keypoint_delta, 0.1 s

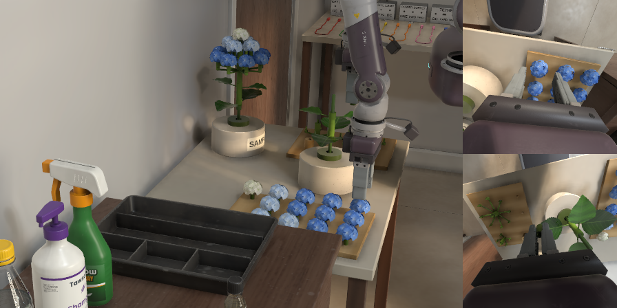R 299 528 1714, 1 100 1, -30 1 -95, 13. L 288 643 1442, 0 100 0, -34 0 -94, 54. Base. Camera 1446, 1 37 93, 100 -2 0

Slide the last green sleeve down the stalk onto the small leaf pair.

R470461480497500487505500511 L500500500500500500500500500 B500500500
